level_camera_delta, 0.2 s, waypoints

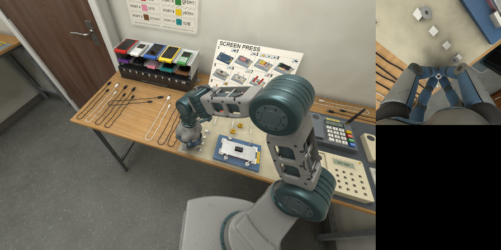R 4 663 389, 0 100 0, -31 0 -95, 10, tips 0 -14 157, 15 0 157, 0 15 157, -14 0 157. Base. Camera 691, 0 80 60, 100 0 0

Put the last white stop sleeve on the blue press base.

R512478500500505500490t500506497i488500494m500489494r512500494 B500500500
